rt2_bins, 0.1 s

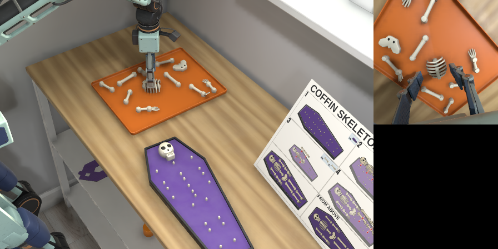R 594 29 859, 0 1 -100, -57 -82 -1, 73. Base. Camera -65 -1081 1930, 41 57 -71, 81 -58 1

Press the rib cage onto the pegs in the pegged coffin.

0 128 126 126 128 128 128 121 128 128 128
